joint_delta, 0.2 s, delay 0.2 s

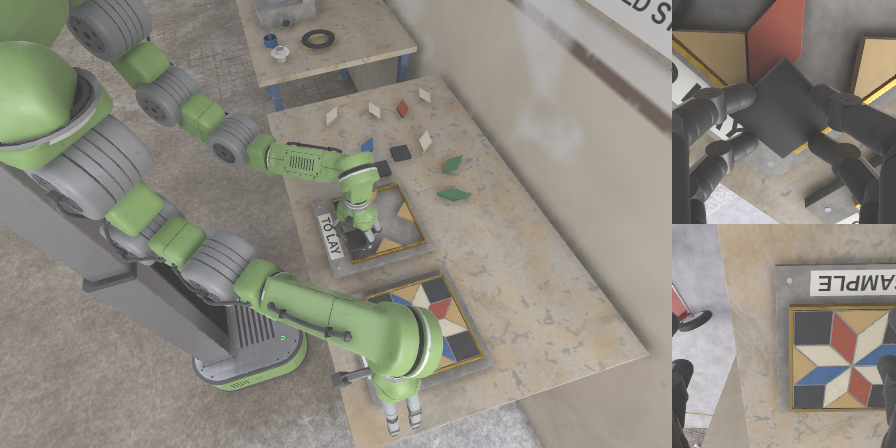R joints 45 -6 83 35 121 147 -14, 401 -518 191, 0 0 -100, 0 100 0, 126, tips 18 -74 147, 18 74 147, -18 74 147, -18 -74 147. L joints -42 21 30 50 135 127 -48, 465 -151 67, -1 1 -100, 71 -71 -1, 33, tips 19 23 147, 18 -26 147, -18 -26 147, -18 25 147. Torso joints 796. Base. Camera 323 -617 867, 11 54 -83, 96 -28 -6

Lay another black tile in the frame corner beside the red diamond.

R500499501500500501499500i500500500m500500500 L492532466483526460528485t499491497i500514496m500514496r500485496 B500500500
